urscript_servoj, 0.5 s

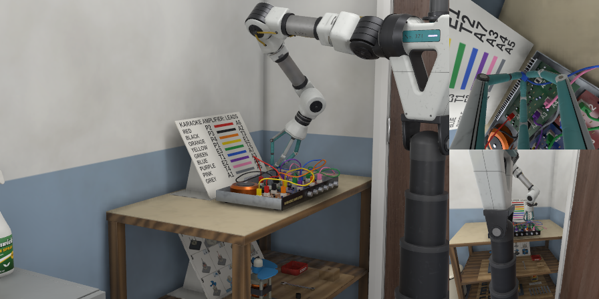R joints 127 68 99 113 -50 -61 49, -61 -698 918, 15 -51 -85, -24 81 -53, 12, tips 0 -12 197, 12 5 199, -11 4 198. Torso joints 495. Base. Camera 1673 1065 1345, -64 -76 -15, -76 64 0
servoj([2.2097, 1.1895, 1.7343, 1.9661, -0.8656, -1.0697, 0.8635])
rq_move(238)
set_thumb([0.000, -0.012, 0.197])
set_index([0.012, 0.005, 0.199])
set_middle([-0.011, 0.004, 0.198])
set_torso([0.495])
set_base([0.000, 0.000, 0.0000])

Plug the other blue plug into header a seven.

servoj([2.2109, 1.2023, 1.7433, 1.9563, -0.8624, -1.0655, 0.8557])
rq_move(255)
set_thumb([0.000, -0.009, 0.196])
set_index([0.002, 0.002, 0.195])
set_middle([-0.001, 0.001, 0.195])
